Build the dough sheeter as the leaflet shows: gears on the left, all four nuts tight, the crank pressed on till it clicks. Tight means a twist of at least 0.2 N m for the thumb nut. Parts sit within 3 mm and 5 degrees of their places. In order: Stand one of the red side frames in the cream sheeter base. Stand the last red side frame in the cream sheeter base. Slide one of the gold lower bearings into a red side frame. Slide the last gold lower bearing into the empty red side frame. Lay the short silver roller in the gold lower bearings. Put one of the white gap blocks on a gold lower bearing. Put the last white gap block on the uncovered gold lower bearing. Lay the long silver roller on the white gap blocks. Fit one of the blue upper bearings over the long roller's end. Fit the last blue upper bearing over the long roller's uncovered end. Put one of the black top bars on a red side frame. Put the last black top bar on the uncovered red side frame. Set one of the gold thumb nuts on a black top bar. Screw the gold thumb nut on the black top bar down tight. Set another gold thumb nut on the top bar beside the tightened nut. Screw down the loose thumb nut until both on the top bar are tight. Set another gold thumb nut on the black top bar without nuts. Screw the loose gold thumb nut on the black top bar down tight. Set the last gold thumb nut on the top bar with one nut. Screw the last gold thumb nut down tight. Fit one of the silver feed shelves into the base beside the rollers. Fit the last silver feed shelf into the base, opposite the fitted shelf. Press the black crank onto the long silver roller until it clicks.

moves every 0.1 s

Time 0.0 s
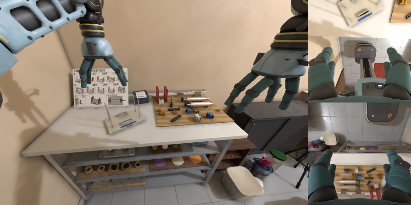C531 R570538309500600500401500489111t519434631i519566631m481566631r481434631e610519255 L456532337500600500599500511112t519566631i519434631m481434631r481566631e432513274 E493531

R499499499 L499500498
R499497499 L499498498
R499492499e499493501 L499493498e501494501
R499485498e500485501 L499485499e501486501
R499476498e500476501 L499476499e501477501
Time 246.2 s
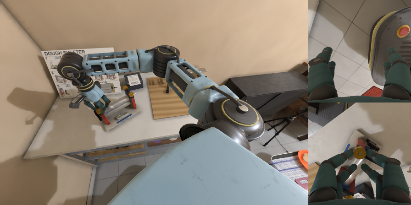C552 R435602322500600500406500534025t519480631i519521631m481510631r481487631e510551337 L440746187500600500572500570112t519566631i519434631m481434631r481566631e446617170 E456552

Rm500494500r500505500
R502500499500504500500r500505500
R504500498500523500500r500505500
R507500496500546500500t500501499i500498499m500498499r500501499
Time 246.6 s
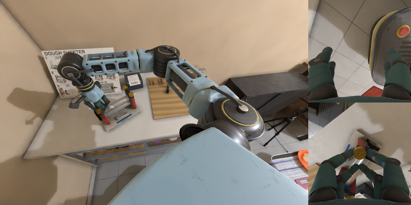C552 R436602321500600500408500539025t519480631i519521631m481506632r481492632e510552337 L440746187500600500572500570112t519566631i519434631m481434631r481566631e446616170 E456552

R509500493500563500500t500510497i500484495m500485492r500514493
R509499491500572500500t500519492i500472487m500473482r500525484
R508499489500574500500t500524489i500465481m500467475r500533477e503497501
R505499488500574500500t500522489
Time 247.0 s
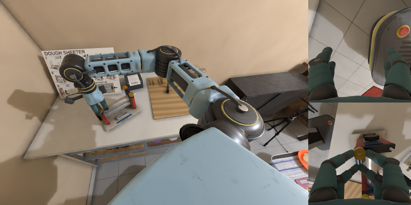C552 R438602319500600500455500590018t519483630i519518631m481503630r481493630e512552337 L440746186500600500572500570112t519566631i519434631m481434631r481566631e446616170 E456552

R503499489500567500500
R502499490500559500500t500521490
R500499491500552500500i500466480
R500499492500548500500
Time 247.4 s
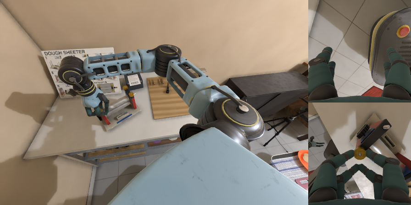C552 R439602316500600500515500599018t519484630i519518631m481503630r481493630e512551337 L440746186500600500572500570112t519566631i519434631m481434631r481566631e446616170 E456552

R499499492500546500500
R498498493500546500500
R497498493500546500500
R496499494500546501500
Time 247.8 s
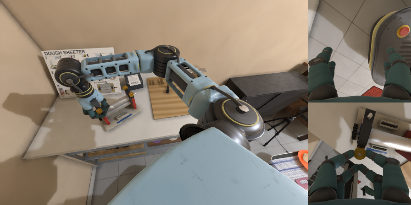C552 R437602314501600500566499575018t519484630i519518631m481503630r481493630e510551336 L440746186500600500572500570112t519566631i519434631m481434631r481566631e446616170 E456552

R496499494500546501500
R495499495500546501500
R495498496500546500500
R495498497500544500500
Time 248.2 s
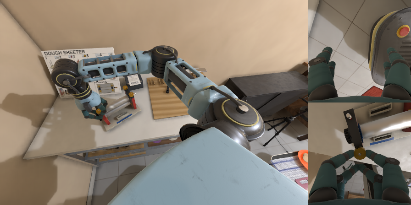C552 R436602313500600500592500540018t519484630i519518631m481503630r481493630e508551336 L440746186500600500572500570112t519566631i519434631m481434631r481566631e446616170 E456552

R497498497500532500500
R499498498500519500500
hold
hold
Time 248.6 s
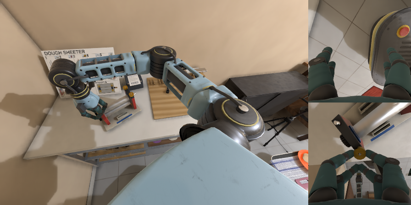C552 R434602312501600500600499507018t519483630i519518630m481503630r481493630e507551335 L440746186500600500572500570112t519566631i519434631m481434631r481566631e446616169 E456552

hold
hold
R502499499
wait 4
R500499499500507500500
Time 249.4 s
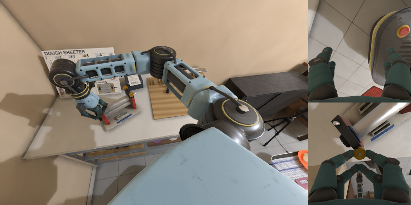C552 R434602312501600500600500506018t519483630i519518630m481503630r481493630e507551335 L440746186500600500572500570112t519566631i519434631m481434631r481566631e446616170 E456552

R499499499500513500500
R499499499500513500500
hold
hold
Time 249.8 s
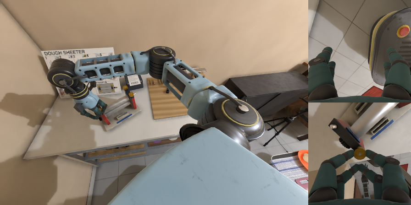C552 R434602313501600499600499494018t519483630i519518630m481503630r481493630e506551335 L440746186500600500572500570112t519566631i519434631m481434631r481566631e446616170 E456552

hold
hold
R500499500500507500500
R499499500500513500500
R499499500500513500500
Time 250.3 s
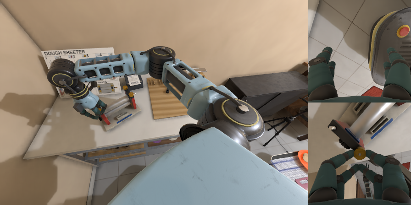C552 R433602313501600499599499488018t519483630i519518630m481503630r481493630e506551335 L440746186500600500572500570112t519566631i519434631m481434631r481566631e446616170 E456552

R500499500500509500500
hold
hold
hold
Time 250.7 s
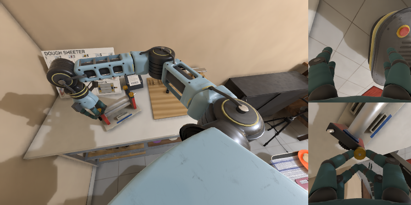C552 R433602313501600499598499481018t519483630i519518630m481503630r481493630e506551335 L440746186500600500572500570112t519566631i519434631m481434631r481566631e446616170 E456552

hold
R500499500500508500500
R499499500500514500500
R499499500500514500500
hold
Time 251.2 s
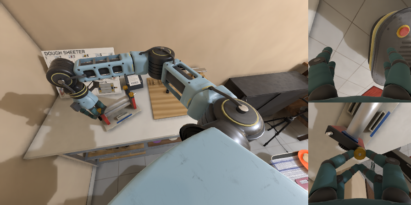C552 R432602313501600499596499471018t519483630i519518630m481503630r481493630e506551334 L440746187500600500572500570112t519566631i519434631m481434631r481566631e446616170 E456552

hold
hold
hold
R500499500501507500500
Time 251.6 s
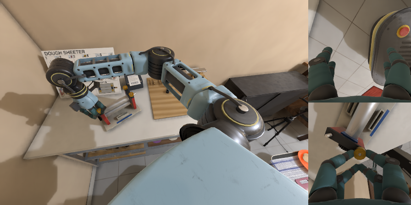C552 R432602313501600499595499468018t519483630i519518630m481503630r481493630e505551334 L440746186500600500572500570112t519566631i519434631m481434631r481566631e446616170 E456552

R499499500501513500500
R499499500500514500500
hold
hold
